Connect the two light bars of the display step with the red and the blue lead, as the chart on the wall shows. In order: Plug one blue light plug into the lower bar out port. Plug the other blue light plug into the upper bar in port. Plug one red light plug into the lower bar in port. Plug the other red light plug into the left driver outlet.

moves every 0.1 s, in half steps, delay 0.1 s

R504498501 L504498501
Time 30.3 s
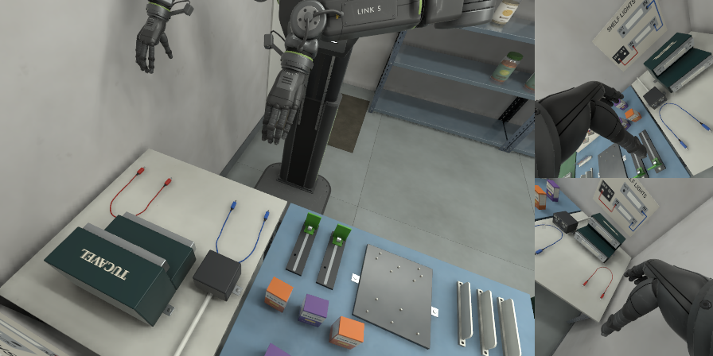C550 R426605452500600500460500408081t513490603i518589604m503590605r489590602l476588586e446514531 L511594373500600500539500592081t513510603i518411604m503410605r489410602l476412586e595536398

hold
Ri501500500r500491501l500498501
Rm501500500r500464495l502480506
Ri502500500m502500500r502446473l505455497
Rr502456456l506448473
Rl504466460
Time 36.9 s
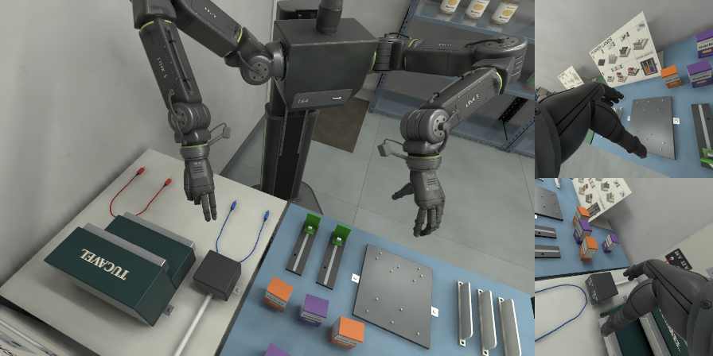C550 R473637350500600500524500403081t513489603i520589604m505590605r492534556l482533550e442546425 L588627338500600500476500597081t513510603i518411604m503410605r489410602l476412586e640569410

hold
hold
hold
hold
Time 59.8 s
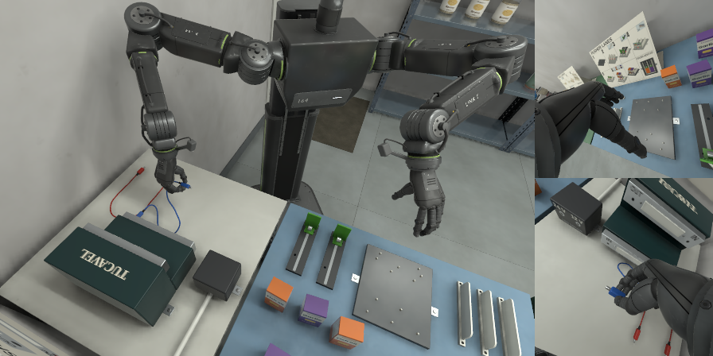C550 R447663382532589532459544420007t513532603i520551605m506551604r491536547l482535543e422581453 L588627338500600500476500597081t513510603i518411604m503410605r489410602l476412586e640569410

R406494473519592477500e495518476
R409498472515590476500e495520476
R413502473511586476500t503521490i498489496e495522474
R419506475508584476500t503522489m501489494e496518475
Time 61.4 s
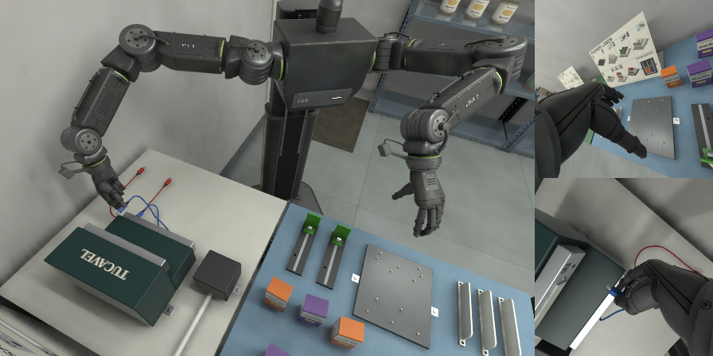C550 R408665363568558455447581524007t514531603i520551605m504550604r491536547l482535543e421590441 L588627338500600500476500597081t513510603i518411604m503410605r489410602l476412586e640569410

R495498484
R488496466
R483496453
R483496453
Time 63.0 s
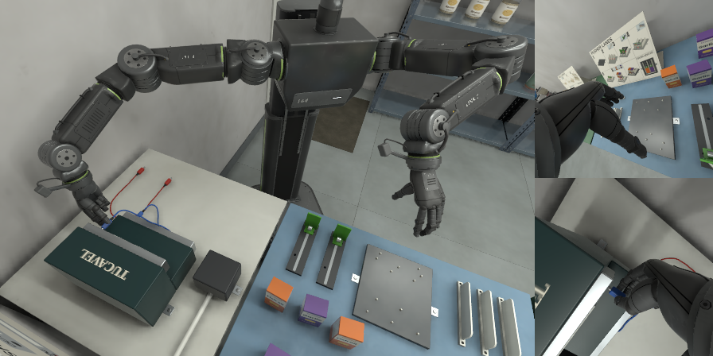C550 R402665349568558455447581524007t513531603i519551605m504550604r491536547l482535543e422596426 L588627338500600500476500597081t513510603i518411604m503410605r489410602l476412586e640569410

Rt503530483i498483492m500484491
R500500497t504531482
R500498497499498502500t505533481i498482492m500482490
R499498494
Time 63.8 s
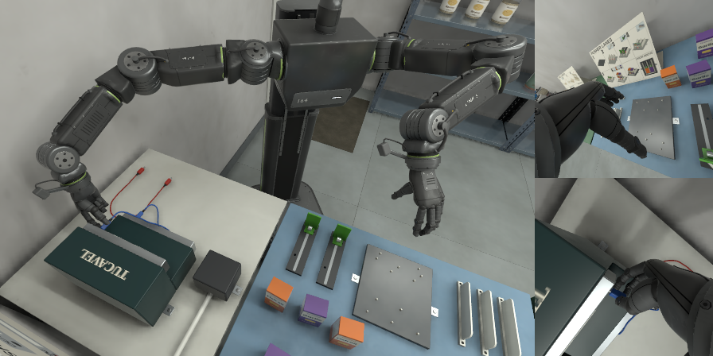C550 R401665349568558456446581523006t511531603i525548604m504550604r491536547l482535543e423597424 L588627339500600500476500597081t513510603i518411604m503410605r489410602l476412586e640569410

Rt508533480
hold
hold
R508494493t509534480i492483492m500481490
R510494493
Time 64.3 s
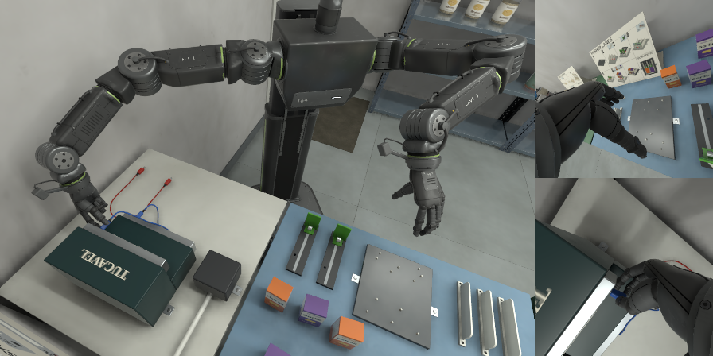C550 R401665348568558456446581524006t510531603i525548604m504550604r491536547l482535543e423597423 L588627339500600500476500597081t513510603i518411604m503410605r489410602l476412586e640569410

R509494492
R503496492
R502498491
R500498490
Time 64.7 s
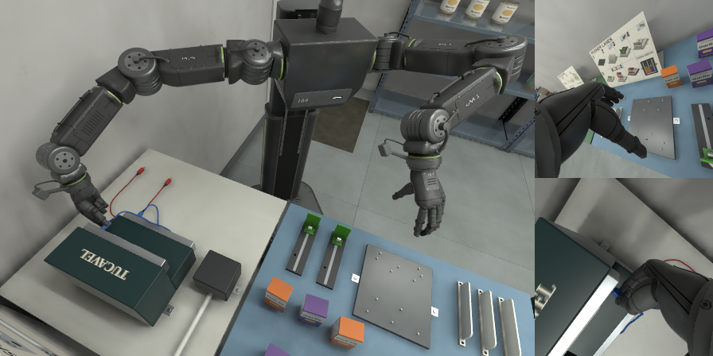C550 R402665347568558456446581523006t511531603i514550604m504549604r491536547l482535543e423597423 L588627339500600500476500597081t513510603i518411604m503410605r489410602l476412586e640569410

R500498487
R499498484
R497498483
Rt508534479i503482492m500483491
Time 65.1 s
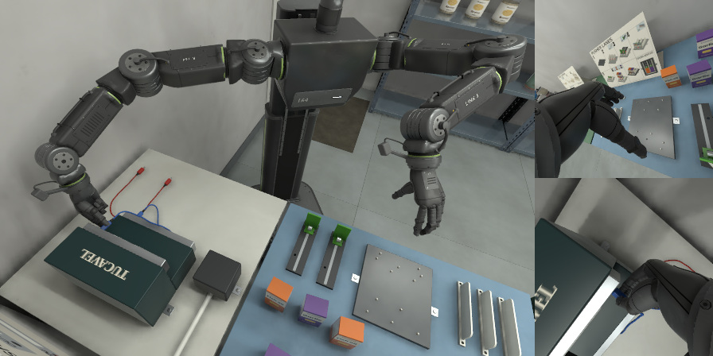C550 R401665347568558456446581523006t510531603i514550604m504549604r491536547l482535543e423598422 L588627339500600500476500597081t513510603i518411604m503410605r489410602l476412586e640569410

hold
hold
hold
hold
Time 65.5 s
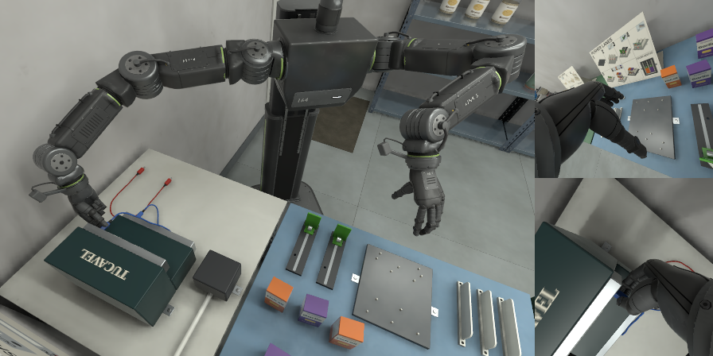C550 R401665346568558456446581524006t508532603i516551605m503550605r491536547l482535543e424599421 L588627339500600500476500597081t513510603i518411604m503410605r489410602l476412586e640569410

hold
R504498495
R503498502
R505498504
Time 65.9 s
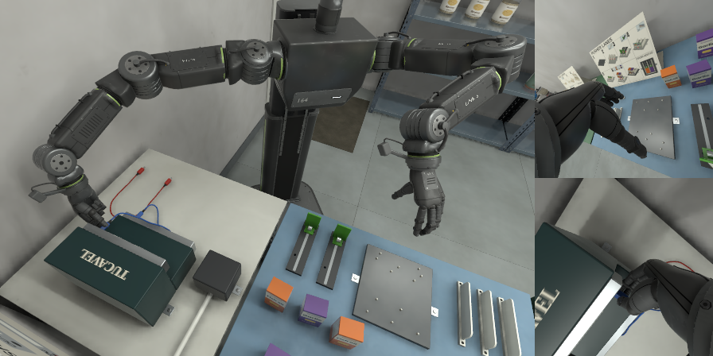C550 R401665346568558456446581524006t508532602i516551605m503550605r491536547l482535543e424598421 L588627339500600500476500597081t513510603i518411604m503410605r489410602l476412586e640569410

R505498504
hold
hold
hold
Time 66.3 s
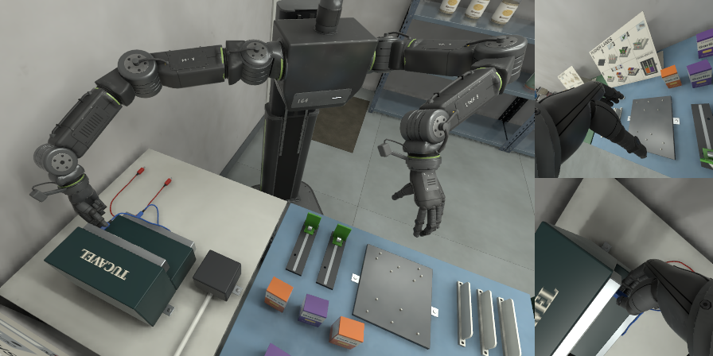C550 R401665346568558456446581523006t509532603i517551605m503550605r491536547l482535543e423598422 L588627338500600500476500597081t513510603i518411604m503410605r489410602l476412586e640569410

Rt504518492i500490496m501490495
R503498500t499500500i500499500m500499500
Rt500499500i500501500m500501500
Rt500499500i500502500m499501500
Rt501499500i500502500m499502500
R503496502t501498500i499502500m499502500
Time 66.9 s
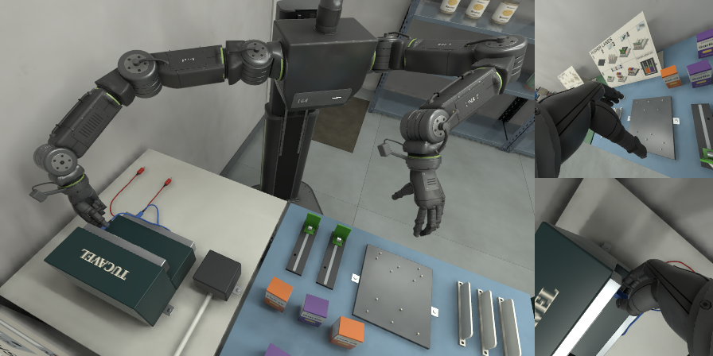C550 R401665346568558456446581523011t509530603i517553605m503552605r491536547l482535543e423598422 L588627338500600500476500597081t513510603i518411604m503410605r489410602l476412586e640569410

R496490509t502490500i500507500m500507499r500498502l500499503
R487480518t502491501i502507500m502507500r500499503
R479460529t502493501m502504500r500498506l500499505
R478444536500498500500t502497501i502501500
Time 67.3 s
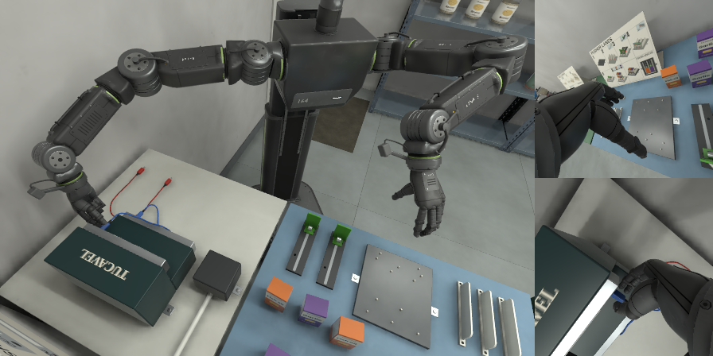C550 R399663348568558456446581523025t511522604i518560605m504559605r492535550l482534545e423597423 L588627338500600500476500597081t513510603i518411604m503410605r489410602l476412586e640569410

R491444543502482504500i502498500r500500503
R509454549503462510500i501498500r500500502l500500501
R522470554504444515500r500500502l500500501
R526482559504434518500
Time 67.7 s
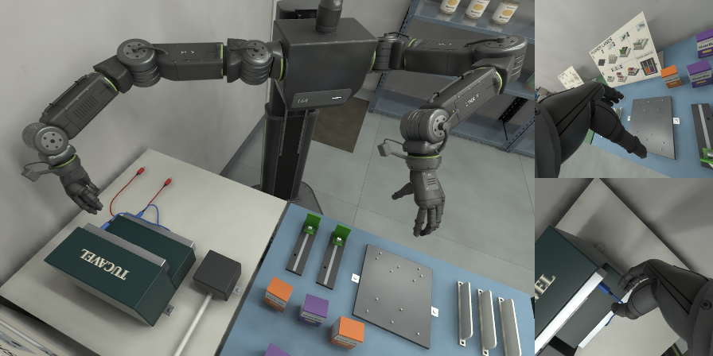C550 R398655354571560463442579518027t512520604i520559605m505559605r492534554l481534548e422594429 L588627338500600500476500597081t513510603i518411604m503410605r489410602l476412586e640569410

R528492560502428521500
R531498563499424522500m501500500l501500501e497470540
R532504564495418524500e499462542
R532508564492414524500
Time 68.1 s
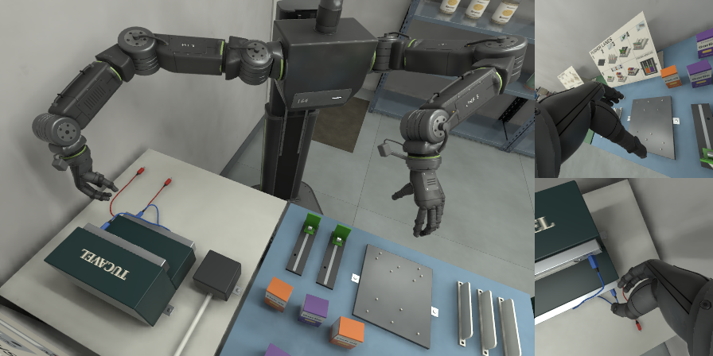C550 R403654367570571499429570487027t512520604i520558605m505559605r492534555l482534549e421590437 L588627338500600500476500597081t513510603i518411604m503410605r489410602l476412586e640569410

R532512564489412522500l500499501
R534514565486410522500
R535518563483408520500
R535520563480404517500
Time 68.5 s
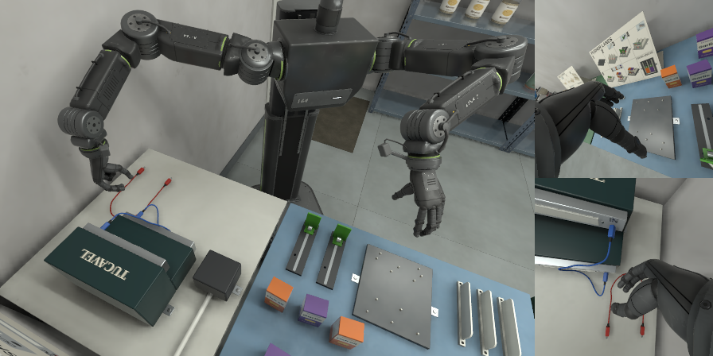C550 R408657379551581527439557445027t512520604i520558605m506559605r492534555l482533550e421583447 L588627338500600500476500597081t513510603i518411604m503410605r489410602l476412586e640569410

R535524563475404514500
R532526564473404510500
R531528563471404506500e511524573
R529530561472404501500e513538574
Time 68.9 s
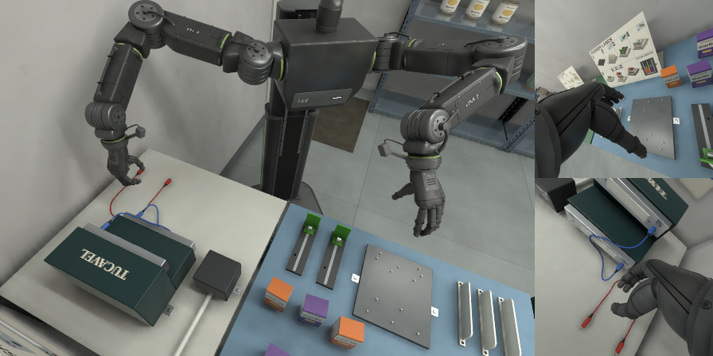C550 R414662390523590537478542412027t512520604i520558605m506559605r492534555l482533550e423581459 L588627338500600500476500597081t513510603i518411604m503410605r489410602l476412586e640569410

R529532559472406497500
R526534556473408493500
R524536552474412491500
R520538547477414488500
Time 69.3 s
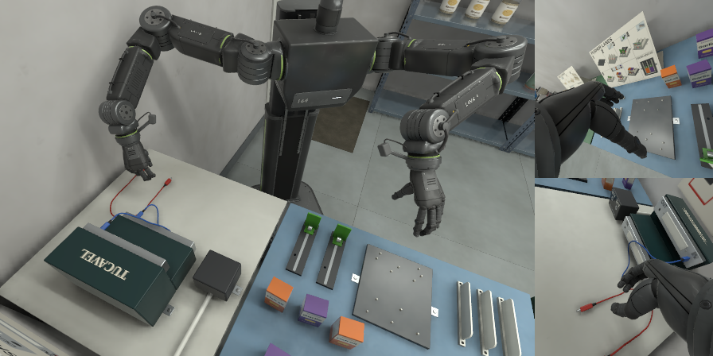C550 R418668400505596529532526409027t512520604i520558605m506559605r492534555l482533550e426588471 L588627338500600500476500597081t513510603i518411604m503410605r489410602l476412586e640569410

R518540543479418485500
R516540539483422483500
R513540532485428484500
R509540524487434483500e487524463
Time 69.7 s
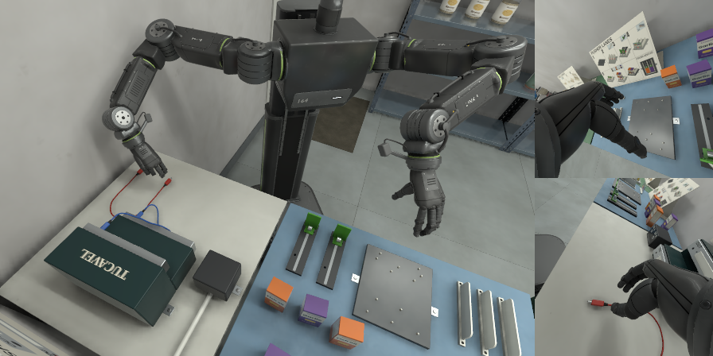C550 R421675407502598518574511434027t512520604i520558605m506559605r492534555l482533550e427598475 L588627338500600500476500597081t513510603i518411604m503410605r489410602l476412586e640569410

R507540518491446486500e483504453
R503536512496458489500e482494447
R501524508498476493500e489496467
R501510506e494498481
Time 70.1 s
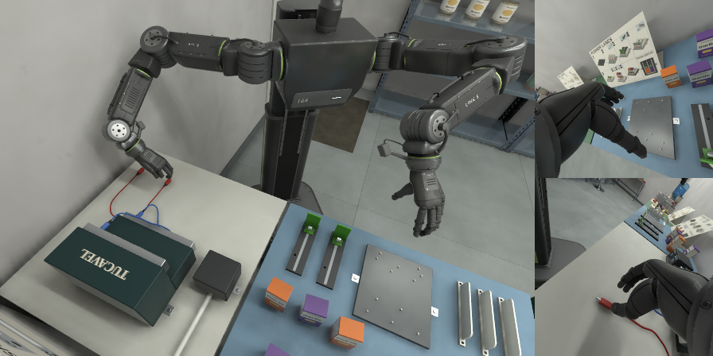C550 R422682409505599514592501460027t512520604i520558605m506559605r492534555l482533550e424601468 L588627338500600500476500597081t513510603i518411604m503410605r489410602l476412586e640569410

hold
hold
hold
R501526498499502502500
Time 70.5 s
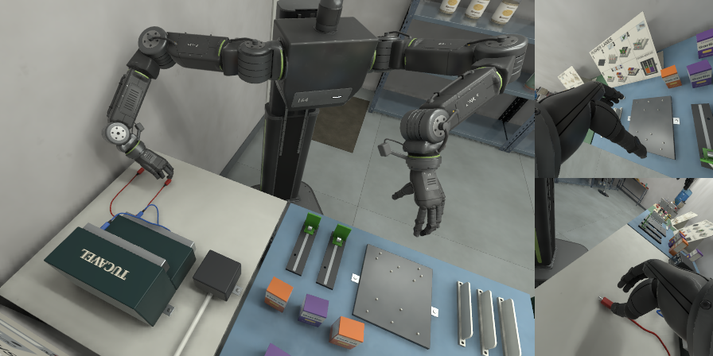C550 R422683410506599513593500462027t512520604i520558605m506559605r492534555l482533550e423601466 L588627338500600500476500597081t513510603i518411604m503410605r489410602l476412586e640569410

R501550498498504503500
R501558498
R500546500
R500532503
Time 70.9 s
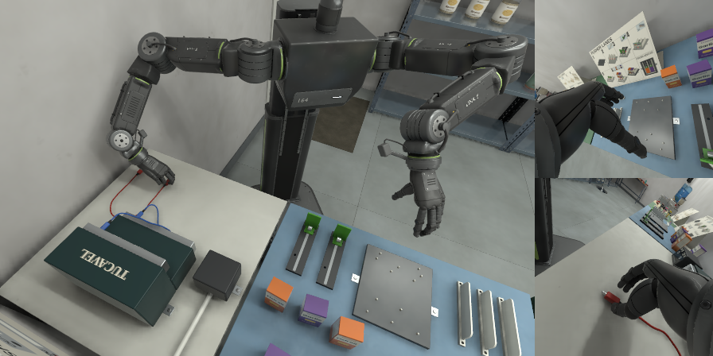C550 R422691409505599513592500461027t512520604i520558605m506559605r492534555l482533550e423604463 L588627338500600500476500597081t513510603i518411604m503410605r489410602l476412586e640569410

R500520503
hold
hold
hold
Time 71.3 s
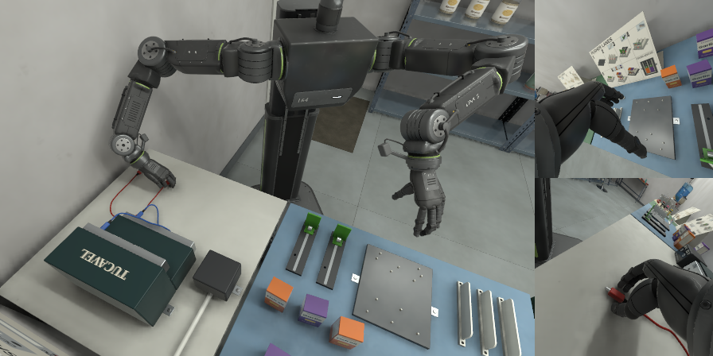C550 R422695409505599512592500461026t512520604i520558605m506559605r492534555l482533550e423606461 L588627338500600500476500597081t513510603i518411604m503410605r489410602l476412586e640569410

Rm499500501
hold
Rt500503500i500498500m499498501
Rt500505500i500493500m500493500
Ri500491500m500495500
Rt500504500i500496500m500495500
Rt500504500i500496500m500496500
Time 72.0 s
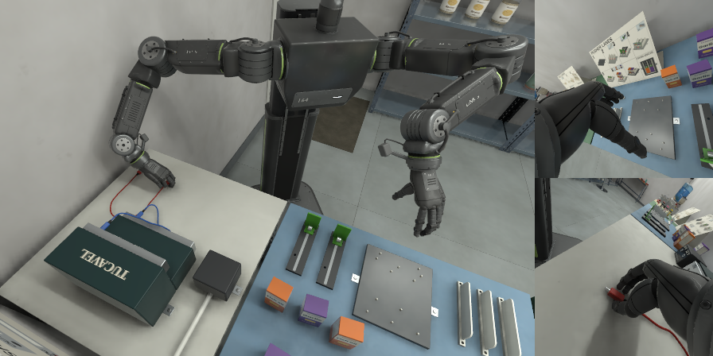C550 R422695409505599512592500461018t513524604i520553605m505554605r492534555l482533550e423606461 L588627338500600500476500597081t513510603i518411604m503410605r489410602l476412586e640569410

Rt500504500m500496500
Rt500502500i500499500m500498500
Rt501511496i499495498m500496498l501500499
Rt503524490i498488495m499490495r500500498l501500498
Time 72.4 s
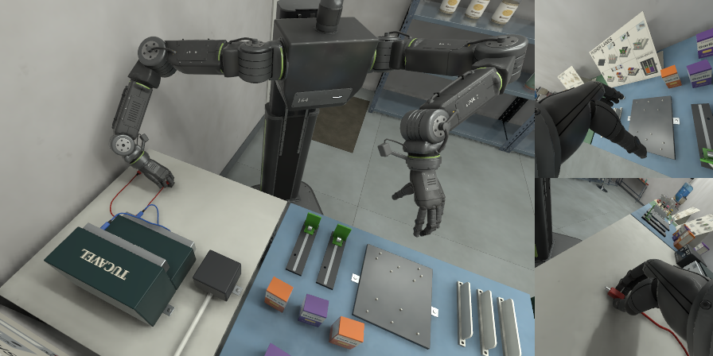C550 R422695409505599512592500461011t513527605i520550605m506551605r492534555l482533550e423606461 L588627338500600500476500597081t513510603i518411604m503410605r489410602l476412586e640569410

Rt504531484i497483493m499486493
Rr500500497l501500498
Rt504526487i497485493m499487494l501500498
Rt503518493i498489496m499491497r500500498
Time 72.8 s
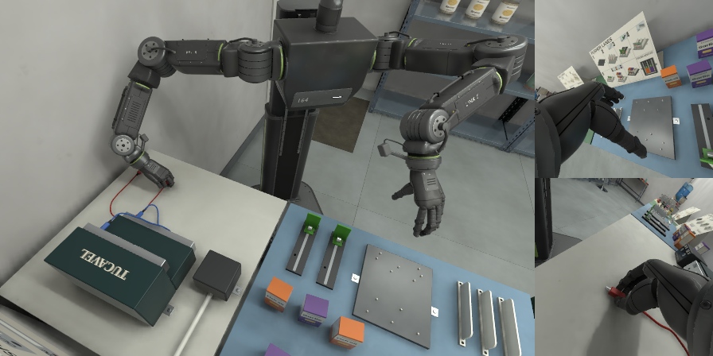C550 R422695409505599512592500461006t513531603i519549605m506550604r492534554l482533549e423606461 L588627338500600500476500597081t513510603i518411604m503410605r489410602l476412586e640569410

Rt502516494m499492497r500500498l500500498
Rt502514495i500491497m499494498r500500498l500500498
Rt501512496i500492497m499495498r500500498
R502498501t501511496i500493497m500496498r500500498l500500498
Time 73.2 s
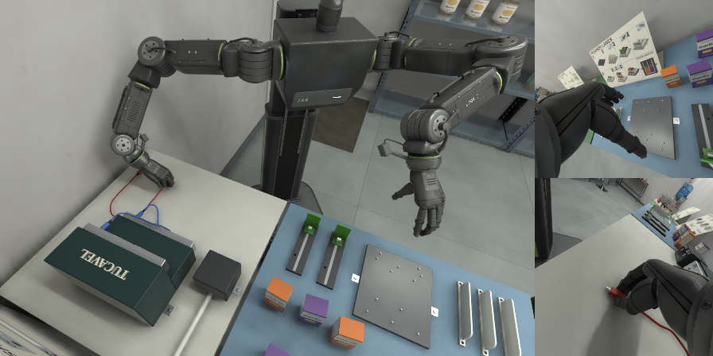C550 R422695409505599512592501461007t512530604i519549605m505550604r492534551l483533546e423606461 L588627338500600500476500597081t513510603i518411604m503410605r489410602l476412586e640569410

R503490502t501510497i500494498m500497499r500500498
R504478501502504501500t501510497i499495498r500501498l500501499
R507468498504520505500t501511496i499494498m500496498l500501499
R511462496506540509500
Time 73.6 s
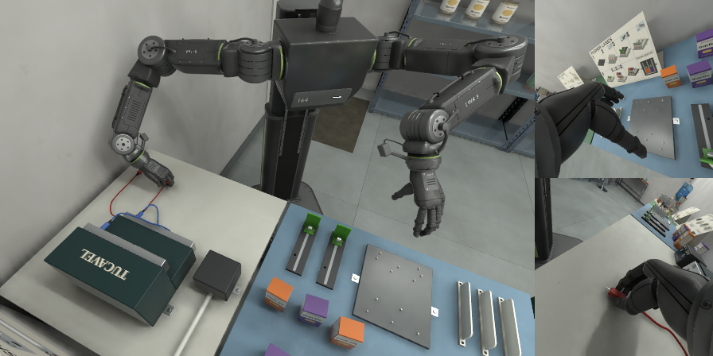C550 R422693409505599513592501460008t512529604i520549605m505550605r492534549l482533544e423605462 L588627338500600500476500597081t513510603i518411604m503410605r489410602l476412586e640569410

R519460491508556513500t502512496i499493498m500494498r500501499l500501499
R525460486511564516500t502514496i498492498m499493498
R533462479514570515500t502517494i498490497m499492497
R536464475517576515500t502519493i498490496m499491496r499501499l500501500
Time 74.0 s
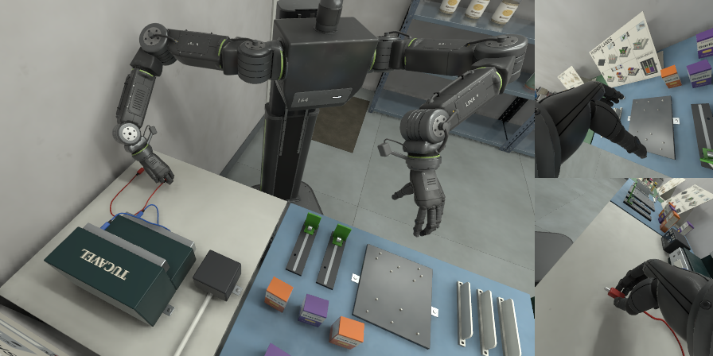C550 R424687408501599517576510435008t512529604i520549605m506550605r492535547l482534543e424598468 L588627338500600500476500597081t513510603i518411604m503410605r489410602l476412586e640569410

R543468469519582514500t502516494i499491497m500493497
R548474466522584511500t502513495i499493497m500494497
R552480464522586507500t502510497i499494498m500496498
R553486462522586504500t502508498i499496499m499497499
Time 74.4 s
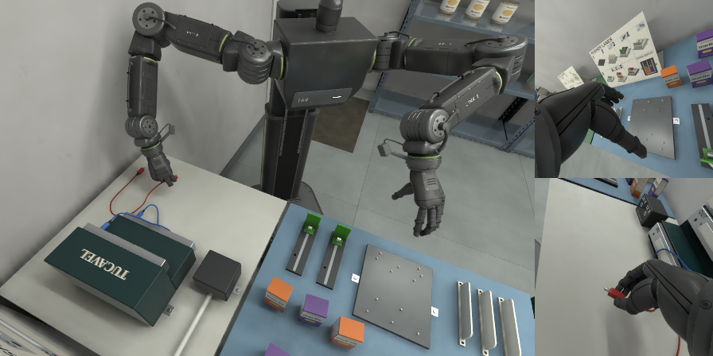C550 R431681403503596528536526410007t512529604i520548605m506550605r491536547l482535543e424582463 L588627338500600500476500597081t513510603i518411604m503410605r489410602l476412586e640569410

R556490462524588501500t502507498
R557494460525592496500
R554496458525596493500t501506498i499496498m500497499
R549498457524598491500t501505499m500498499r500500501
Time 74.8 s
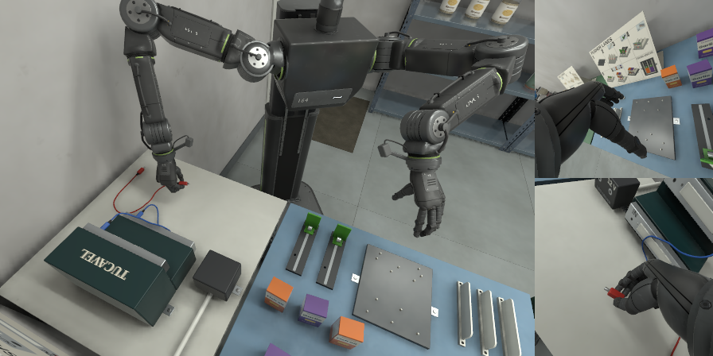C550 R441679395520591538486540410008t513529604i520549606m505550605r491536547l482535543e424572447 L588627338500600500476500597081t513510603i518411604m503410605r489410602l476412586e640569410

R546502457525598486500l501499501
R546506457525598483500t501508498m500497499r500500502
R544508458520596480500t501510496i499495498m500496498r500500501
R543510459515592479500r500500499
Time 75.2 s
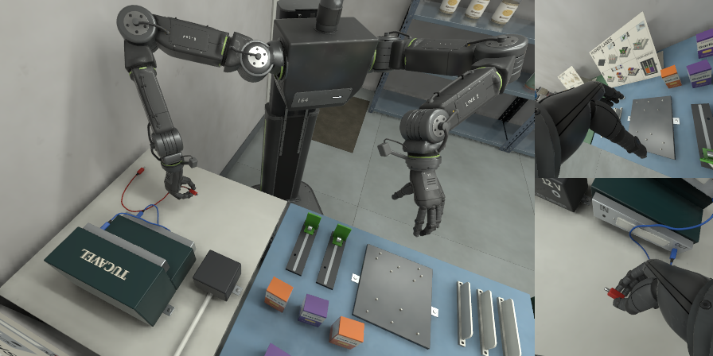C550 R450679387548582531443556439009t512528605i520549605m505550605r491536548l482535544e422579441 L588627338500600500476500597081t513510603i518411604m503410605r489410602l476412586e640569410

R539510461511590478500t501510497i499494498m500495498l500501499e497536478
R535514463509586477500t502513496i499492498m500494498
R531516465505582476500t503520493i498489496m499491496
R528516466502578477500t503519493i498490496
